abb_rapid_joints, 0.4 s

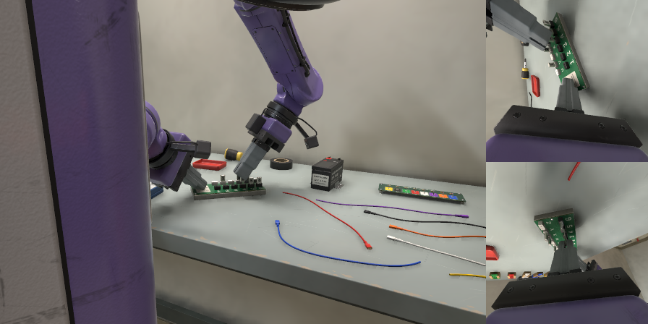R joints 112 6 -38 76 -142 95 1, 523 -380 48, 4 57 -82, -100 7 0, 3. L joints 72 -16 80 56 -126 -40 146, 536 -288 26, 49 -59 -64, -41 50 -77, 0. Torso joints 734. Camera -106 -162 236, 92 -32 -25, -33 -95 1
T_ROB_R: MoveAbsJ [112.0,6.0,-38.1,76.4,-141.8,95.0,1.2], vmax, fine, tool0;
T_ROB_R: g_MoveTo 2.6;
T_ROB_L: MoveAbsJ [71.9,-16.1,80.5,56.0,-126.1,-40.2,145.8], vmax, fine, tool0;
T_ROB_L: g_MoveTo 0.0;
Set_torso [733.9];

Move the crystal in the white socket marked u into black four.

T_ROB_R: MoveAbsJ [110.2,7.6,-36.6,73.9,-142.0,93.7,2.3], vmax, fine, tool0;
T_ROB_R: g_MoveTo 0.0;
T_ROB_L: MoveAbsJ [70.8,-18.2,79.5,51.6,-122.4,-39.5,141.9], vmax, fine, tool0;
